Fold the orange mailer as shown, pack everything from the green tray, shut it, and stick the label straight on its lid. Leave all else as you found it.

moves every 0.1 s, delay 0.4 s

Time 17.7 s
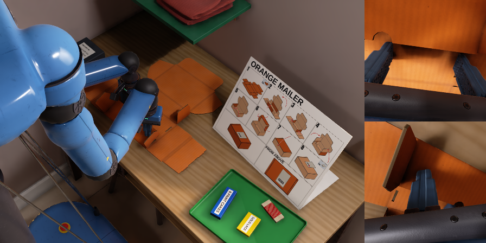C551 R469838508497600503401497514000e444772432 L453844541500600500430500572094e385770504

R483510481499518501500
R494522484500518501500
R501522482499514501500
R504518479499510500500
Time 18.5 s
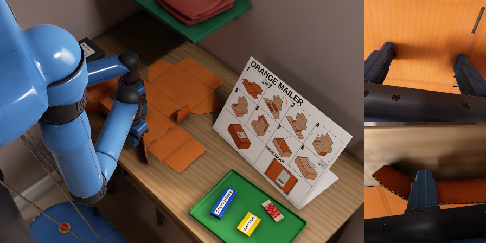C551 R459835491500600500421500561000e438774415 L454844541500600500430500572094e385771504

R537503507
R534501517
R527501526
R518501533
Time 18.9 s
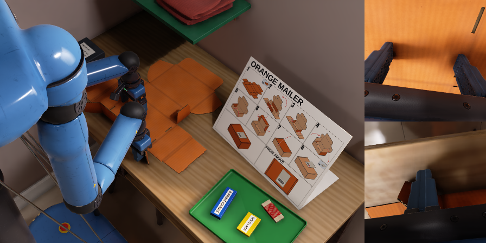C551 R464841483500600500427500569000e436774409 L454844541500600500430500572094e385771504

R505500539
R494500541
R487500533
R483500524
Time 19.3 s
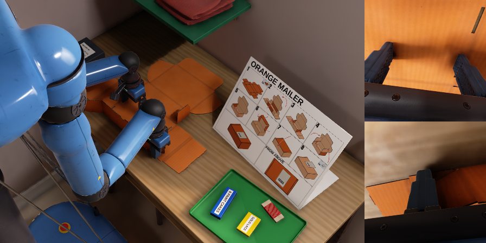C551 R478842489500600500427500569000e440774419 L454844541500600500430500572094e385771504

R479501517
R476501511
R478501506
R481501502
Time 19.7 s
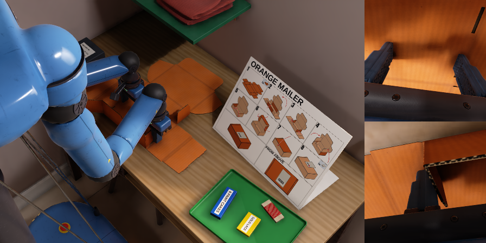C551 R476842504501600500427501569000e445772432 L454844541500600500430500572094e385770504

R486501498
R490501497
R495501499
hold
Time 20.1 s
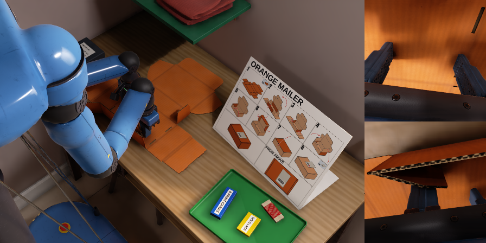C551 R466842509501600500427501569000e443771434 L454844541500600500430500572094e385770504

hold
R501501501
R515501502
R530501502
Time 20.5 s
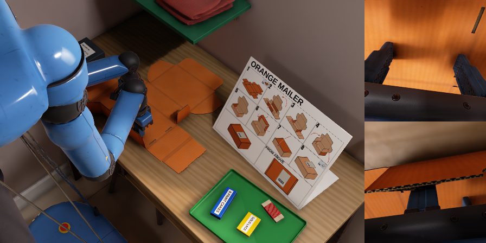C551 R462842508501600500427501569000e442772432 L453844541500600500430500572094e385771504

R533501497
R529501489
R523501483
R517498481
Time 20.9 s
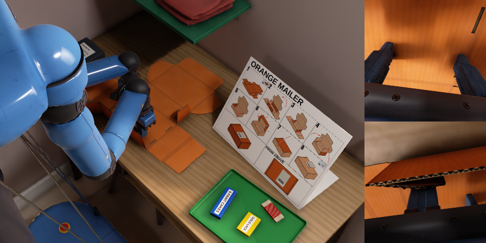C551 R466842508501600500427500569000e443772432 L453844541500600500430500572094e385771504

R509482487
R503465496
R501458504
R499460511
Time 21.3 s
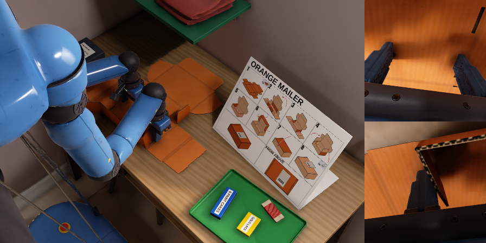C551 R477841503500600500427500569000e445772432 L453844541500600500430500572094e385771504

R492474522
R487491529
R491499522
R497500509
